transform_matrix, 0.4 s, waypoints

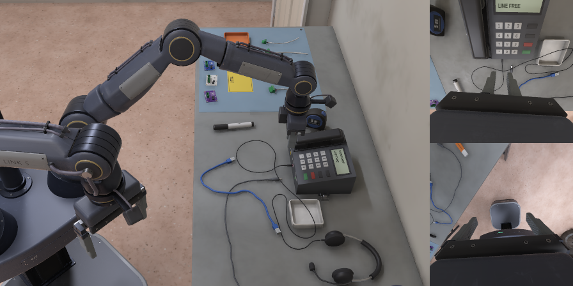R 445 29 1130, 0 0 -100, 0 -100 0, 110. L 434 622 932, 0 0 -100, 65 -76 0, 24. Camera 919 -198 1888, -48 50 -72, 72 69 0
right matrix: 1.000 -0.001 -0.001 0.445 -0.001 -1.000 -0.002 0.029 -0.001 0.002 -1.000 1.130; gripper: 0.110
left matrix: 0.758 0.652 -0.005 0.434 0.652 -0.758 -0.002 0.622 -0.005 -0.002 -1.000 0.932; gripper: 0.024

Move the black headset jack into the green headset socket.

right matrix: 1.000 -0.001 -0.001 0.445 -0.001 -1.000 -0.001 0.029 -0.001 0.001 -1.000 1.130
left matrix: 0.707 0.707 -0.001 0.441 0.707 -0.707 0.001 0.624 0.000 -0.002 -1.000 0.901
